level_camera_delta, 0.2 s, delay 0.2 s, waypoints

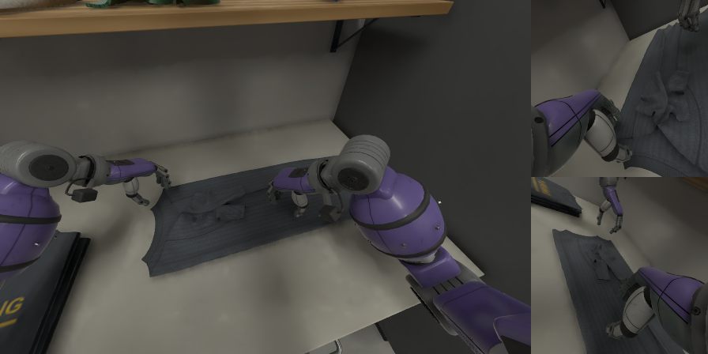R 52 384 241, 1 100 0, -80 1 60, 50, tips 15 15 125, 21 79 126, 4 79 126, -13 80 122. L -302 395 288, 0 100 0, -48 0 -88, 50, tips 15 -15 124, 21 -79 125, 4 -80 125, -13 -80 122. Base. Head -6 49. Camera 1287, 0 75 66, 100 0 0

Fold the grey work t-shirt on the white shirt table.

R433500479500471501501t500500500i500501500m500501500r500501500 L491500515500520500502t500500500i500500500m500499500r500499500 B500500500 E502500
